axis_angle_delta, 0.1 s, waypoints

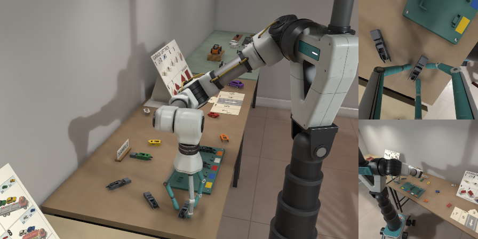R 412 42 15, 0 0 -100, -87 49 0, 47, tips 0 -28 200, 27 16 199, -27 16 199. Base. Camera 641 972 746, -19 -89 -41, -98 19 3

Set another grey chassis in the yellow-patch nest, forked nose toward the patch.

position: 0.0 0.0 0.1; gripper: 1.7; thumb: 0.0 1.7 -0.1; index: -1.0 -0.7 0.0; middle: 1.0 -0.7 -0.1
base: 0.0 0.0 0.0
